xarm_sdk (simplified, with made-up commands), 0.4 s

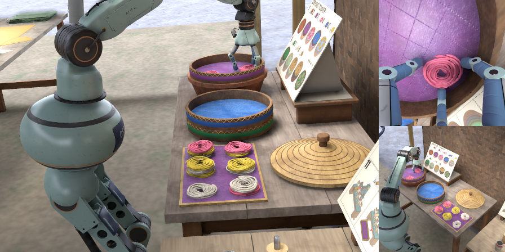R 531 379 114, 0 0 -100, 100 0 0, 78, tips 0 -48 147, 41 23 147, -40 23 147. Base. Camera 387 -1579 690, -5 92 -38, 100 2 -8
arm.set_servo_cartesian([531.4, 379.2, 113.8, 179.8, 0.0, 90.2])
arm.set_gripper_position(468)
arm.move_thumb(0.0, -48.2, 146.5)
arm.move_index(40.7, 22.8, 146.5)
arm.move_middle(-40.4, 22.9, 146.6)
base.move(0.0, 0.0, 0.0)

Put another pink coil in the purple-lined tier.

arm.set_servo_cartesian([531.4, 379.2, 120.8, 179.9, 0.0, 90.2])
arm.set_gripper_position(498)
arm.move_thumb(0.0, -49.8, 146.6)
arm.move_index(43.1, 24.1, 146.5)
arm.move_middle(-43.2, 24.4, 146.6)
